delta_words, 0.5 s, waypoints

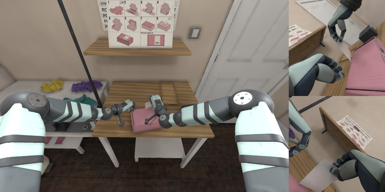R 44 481 487, -17 69 70, -15 -72 68, 1, tips 13 32 103, 17 44 104, 4 48 105, -10 44 102. L -69 539 470, 33 87 37, -58 50 -64, 4, tips 13 -31 105, 18 -48 105, 3 -48 105, -11 -49 103. Base. Head 0 42. Camera 1457, 0 67 74, 100 0 0

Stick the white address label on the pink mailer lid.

R right 1 down 4 away 1 tipaway 1 cw 3 tipleft 5 open 9t500493501i501504501m500502501r500500500 L right 0 tipaway 0 open 1t500500500i500500501m500501500r500499500 B500500500
